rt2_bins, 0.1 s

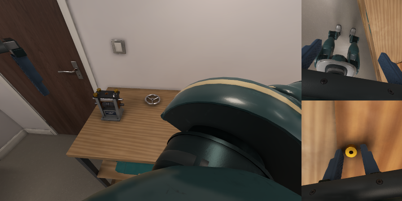R -74 -618 27, 0 0 -100, 82 -58 1, 34. L 351 -32 445, 0 0 -100, 0 -100 0, 110. Base. Head -54 41. Camera 78 -68 572, 44 -61 -66, -81 -58 0

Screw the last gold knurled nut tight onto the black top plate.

0 128 128 128 128 128 128 237 128 128 128 128 128 128 0 128 128 128 128 128
